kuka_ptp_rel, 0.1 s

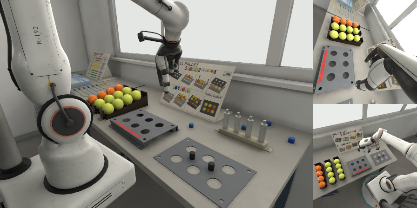R joints 11 -8 123 23 63 -99, 499 37 223, -1 -2 -100, 65 76 -2, 59, tips 22 11 177, 21 121 178, 9 62 106, -14 57 94, -30 55 85. Torso joints 474. Base. Camera -85 -450 436, 69 63 -37, 66 -75 -4

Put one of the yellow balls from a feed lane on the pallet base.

PTP_REL {A1 -2.99, A2 2.04, A3 -1.40, A4 0.57, A5 -0.85, A6 -0.13}
GRIP(58.9)
